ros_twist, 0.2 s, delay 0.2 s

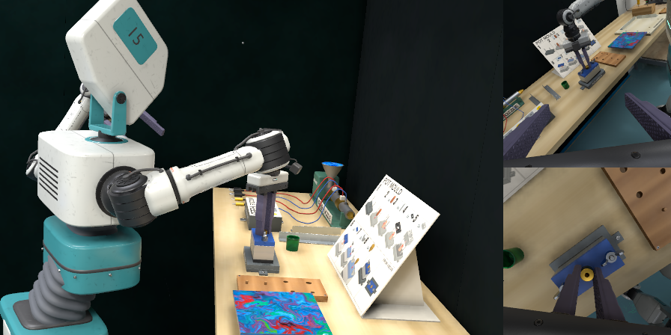R 514 -60 999, 0 0 -100, -96 -28 0, 21. L 315 341 1199, 42 -77 -48, -91 -35 -22, 128. Base. Camera -412 -1364 1493, 54 82 -19, 84 -54 8

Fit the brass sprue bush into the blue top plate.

right_twist: {linear: {x: 0.003, y: 0.001, z: 0.016}, angular: {x: 0.00, y: 0.00, z: 0.00}}
right_gripper: {position: 0.032}
left_twist: {linear: {x: 0.000, y: 0.000, z: 0.000}, angular: {x: 0.00, y: 0.00, z: 0.00}}
left_gripper: {position: 0.128}
cmd_vel: {linear: {x: 0.000, y: 0.000}, angular: {z: 0.00}}
